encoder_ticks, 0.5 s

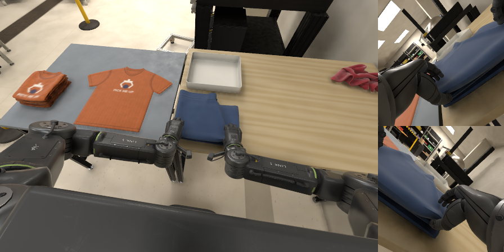R joints 39 40 -89 116 -23 -77 95, 457 -100 60, 41 0 -91, 91 -1 41, 43, tips 13 12 104, 18 68 105, 3 67 105, -10 68 102, -23 69 92. L joints 47 40 -99 116 -20 -76 100, 456 96 59, 40 -2 -92, -92 4 -40, 44, tips 13 -11 104, 18 -67 105, 3 -68 105, -11 -68 102, -23 -69 92. Torso joints 795. Base. Head 8 58. Camera 121 10 650, 52 7 -85, 14 -99 0
2488,2507,1035,3368,1790,1173,3131,43,13,12,104,18,68,105,3,67,105,-10,68,102,-23,69,92,2586,2509,924,3370,1821,1181,3188,44,13,-11,104,18,-67,105,3,-68,105,-11,-68,102,-23,-69,92,795,0,0,2048,2140,2708

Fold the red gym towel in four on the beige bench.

2476,2515,1080,3405,1859,1158,3068,43,13,12,104,18,68,106,3,67,105,-10,68,102,-24,68,92,2600,2519,933,3405,1880,1168,3159,44,13,-11,105,18,-68,105,3,-67,105,-11,-68,102,-23,-69,92,796,0,0,2048,2142,2708
